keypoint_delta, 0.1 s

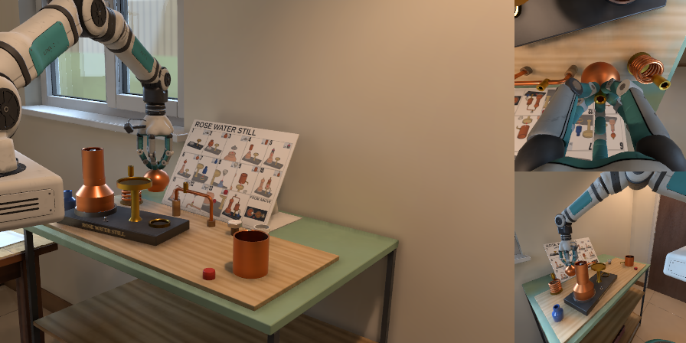R -292 336 1502, -1 100 0, 5 0 100, 14, tips 0 -15 146, 14 -4 147, 9 12 147, -9 12 147, -14 -4 147. Base. Camera 492, 1 23 97, 100 -3 0

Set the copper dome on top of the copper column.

R494445496500501513498501485t500510494i484505490m490488491r510487490l517505490 B500500500
